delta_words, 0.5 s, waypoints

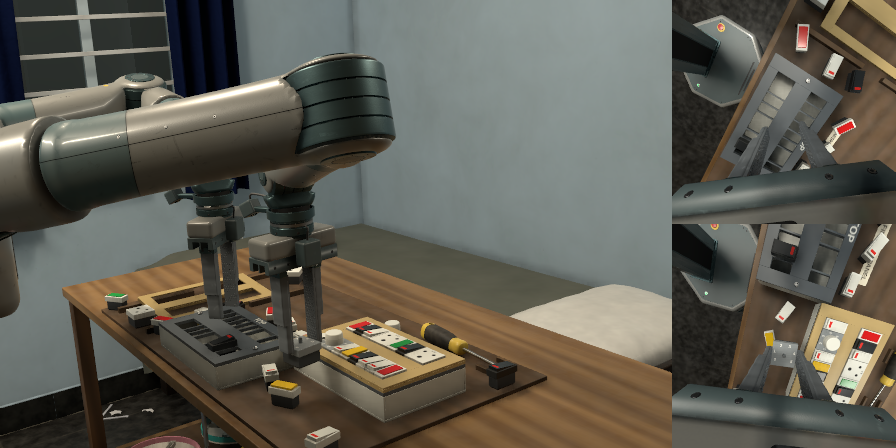R -79 439 1123, 0 100 -1, 75 0 66, 43. L -224 449 1333, 0 100 0, 31 0 95, 55. Base. Camera 544, -1 23 97, 100 6 0

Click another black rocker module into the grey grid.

R left 47 up 6 away 99 cw 58 close 9 L left 9 down 8 away 126 ccw 54 B500500500
